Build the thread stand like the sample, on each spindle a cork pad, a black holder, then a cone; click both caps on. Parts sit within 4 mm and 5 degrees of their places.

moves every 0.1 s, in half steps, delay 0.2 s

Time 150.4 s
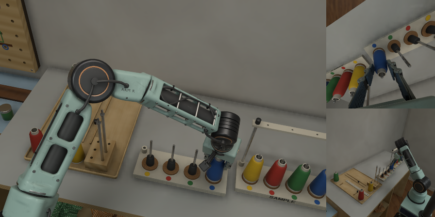C546 R556727412513594531408500538051e467625386

hold
R500478500
R500454500e486486495
R498432502e479480490
R489424509e475474486
R470432526500498500500e461472489
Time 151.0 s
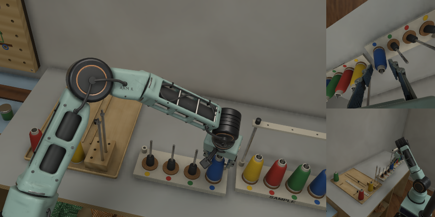C546 R556722412514594531408501539057e466623385

R446450544500496500500e448474496
R431476554500496500500e444480501
R427490560502496500500e444484501
R420500565502494500500e442490503
R418504567500494500500
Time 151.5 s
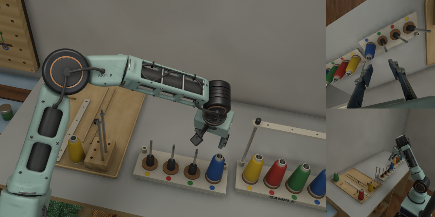C546 R546707421513594532407501537057e454616383

R418506565500494500500
R420506565502494500500
R418506565502494500500e447504506
R418506567500494500500
R416506569500494500500
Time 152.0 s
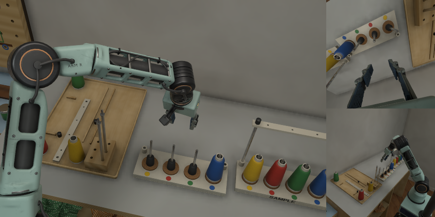C546 R523708439512593534405501532057e438614383

R418506567502494500503
R420506565502494500500e455512506
R416504567502494500500e453516510
R416504569502494500500e457518508
R420504565502496500500e463518509
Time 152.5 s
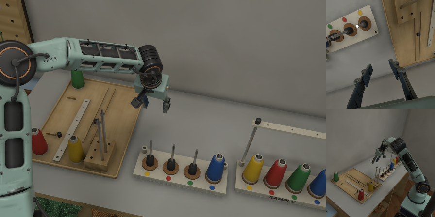C546 R500709457510593535404501527060e425616385

R418506567502494500500e463522511
R418506567502494500500
R416506569502494500500
R418504567502494500500
R420506565502494500500e471532516
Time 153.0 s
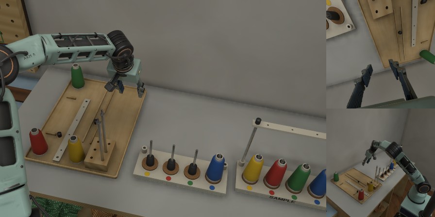C546 R477710475509593536402501522060e414622388

R418506567502494500500e472536518
R416506569502494500500e476538518
R418504567502494500500e482538519
R418504567502494500500e486542521
R416506567502494500500e492544523
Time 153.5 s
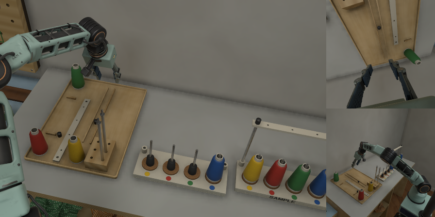C546 R454712493507592537401501517060e406632392

R420506565504494500500e498544524
R424504564e504548526
R439504555502496500500
R448504546502496500503
R455506538504496502500
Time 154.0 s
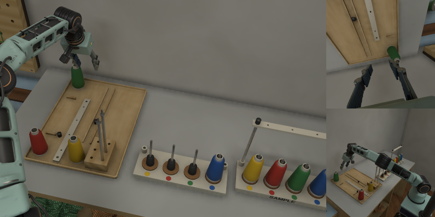C546 R430713512506592539401501512060e406647401

R457510536
R470518528502498500500
R483522517
R491512507
R496502504
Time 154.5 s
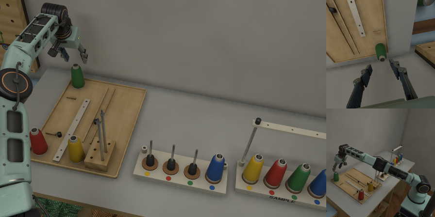C546 R420716521505592540400501509063e410656405

hold
hold
R500518500
R498538498
R496554498
